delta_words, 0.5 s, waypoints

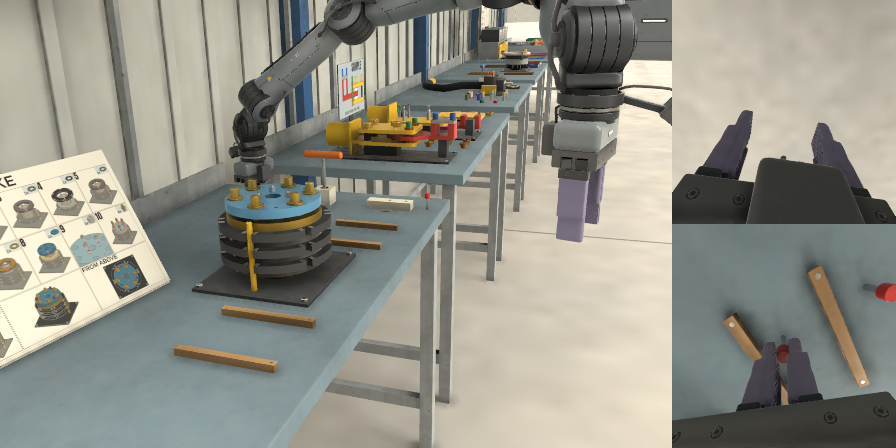R -218 476 1578, 0 100 0, 63 0 78, 13. L 279 250 727, 0 100 0, 56 0 83, 64. Base. Camera 523, -1 32 95, 100 3 0

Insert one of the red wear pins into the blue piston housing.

R right 69 up 119 near 136 tipaway 0 close 3 B500500500
